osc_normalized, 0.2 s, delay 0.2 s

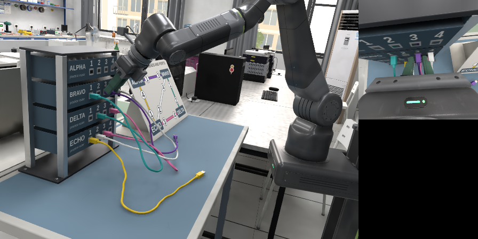R 708 257 226, 61 -10 -79, -17 -99 -1, 23. Camera 374 1061 414, 15 -94 -29, -98 -18 11

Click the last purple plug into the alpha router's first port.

[-0.123, 0.008, 0.125, -0.001, 0.001, -0.013, 0.57]
